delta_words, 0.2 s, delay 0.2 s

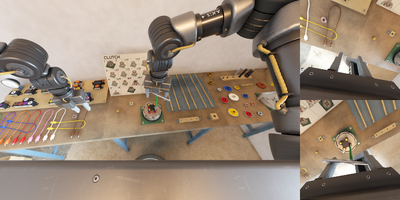R 33 408 317, 0 100 1, 98 0 -20, 80. L -345 446 262, 0 100 0, 98 0 22, 43. Base. Head 0 54. Camera 639, 0 81 58, 100 0 0

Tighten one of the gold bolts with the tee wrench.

R right 1 away 1 ccw 8 open 1 L right 0 B500500499
